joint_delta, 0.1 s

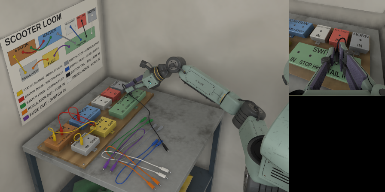R joints 64 79 -67 71 -84 58 -30, 937 -236 77, 73 38 -57, 46 -89 0, 10. Torso joints 581. Base. Camera 67 708 892, 53 -64 -56, -77 -64 -1

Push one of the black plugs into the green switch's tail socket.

R506495497506499500499490 B500500500
